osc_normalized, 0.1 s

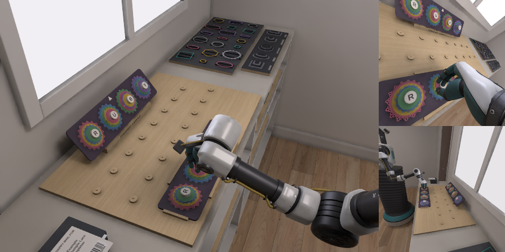R 490 -409 72, 0 0 -100, 70 -72 0, 8, tips 15 36 124, 24 58 126, 6 58 125, -10 40 66, -21 39 59. Base. Camera 264 257 756, 28 -74 -61, -93 -37 2

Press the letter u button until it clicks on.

[-0.001, -0.040, -0.025, 0.000, 0.000, 0.000, 0.84, 0.000, 0.000, 0.000, 0.000, 0.000, 0.000, 0.000, 0.000, 0.000, 0.000, 0.000, 0.000, 0.000, 0.000, 0.000, 0.000, 0.000, 0.000]
